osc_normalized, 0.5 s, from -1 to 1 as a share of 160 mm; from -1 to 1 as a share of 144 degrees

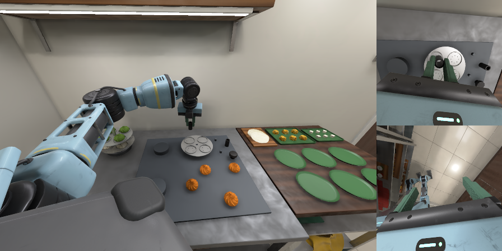R 314 -386 1154, 0 0 -100, 0 -100 0, 110. L 565 489 974, 19 17 -97, 67 -74 0, 21. Base. Head 49 32. Camera 180 68 1314, 56 64 -52, 75 -66 0

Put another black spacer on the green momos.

[0.000, 0.000, 0.000, 0.000, 0.000, 0.000, -1.00, -0.565, 0.409, 0.244, 0.000, -0.002, 0.021, 1.00, 0.000, 0.000, 0.000, 0.000, 0.000]
